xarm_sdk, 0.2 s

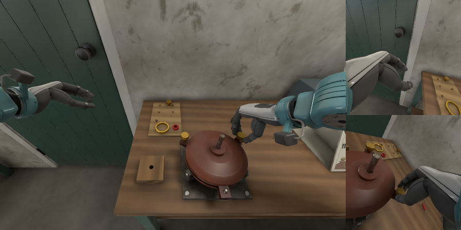R 481 -207 102, 1 0 -100, 94 34 1, 19, tips 14 28 124, 24 62 126, 7 62 125. L 564 263 165, 40 -62 -67, -85 -52 -2, 34, tips 15 -22 124, 23 -72 126, 6 -71 126. Base. Head 0 43. Camera 230 0 416, 73 0 -68, 0 -100 0
right.set_servo_cartesian([480.6, -207.1, 101.9, 179.7, 0.0, 110.0])
right.set_gripper_position(166)
right.move_thumb(14.2, 28.2, 124.4)
right.move_index(24.0, 62.1, 126.1)
right.move_middle(6.5, 61.8, 125.4)
left.set_servo_cartesian([564.2, 263.0, 165.0, -178.2, -47.7, -59.8])
left.set_gripper_position(305)
left.move_thumb(15.2, -22.1, 124.5)
left.move_index(23.4, -71.7, 125.8)
left.move_middle(6.1, -71.4, 125.6)
base.move(0.0, 0.0, 0.0)
head.move(-0.1, 42.9)

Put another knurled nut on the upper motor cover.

right.set_servo_cartesian([480.6, -207.2, 103.9, 179.8, 0.0, 110.0])
right.set_gripper_position(184)
right.move_thumb(14.4, 27.9, 124.3)
right.move_index(24.0, 64.1, 126.1)
right.move_middle(6.5, 63.8, 125.4)
left.set_servo_cartesian([582.9, 235.4, 153.0, -175.4, -42.5, -68.3])
left.move_thumb(15.4, -22.2, 124.5)
left.move_index(23.4, -71.8, 125.8)
left.move_middle(6.0, -71.5, 125.5)
head.move(-0.2, 42.9)
